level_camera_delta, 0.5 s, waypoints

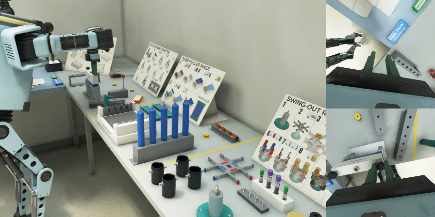R -407 532 1860, 0 100 0, 46 0 -89, 20. L -748 514 2108, -1 100 0, 65 1 76, 30. Base. Camera 1508, 0 38 93, 100 0 0

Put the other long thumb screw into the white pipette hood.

R500505500500512500480 B500500500
